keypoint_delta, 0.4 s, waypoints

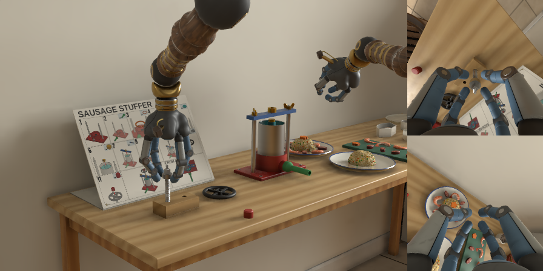R 454 342 2123, -30 61 73, 90 -8 44, 28, tips 0 -24 179, 24 0 179, 0 24 179, -23 0 179. L -98 475 1515, 0 100 0, -81 0 -59, 46, tips 0 33 179, 32 0 179, 0 -33 179, -33 0 179. Base. Camera 591, 0 24 97, 100 0 0

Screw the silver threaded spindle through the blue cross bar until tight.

R500500500504500502496501498t500500500m500500500r500500500 L500500502508501507491501493t500494500i495500500m500506500r505500500 B500500500
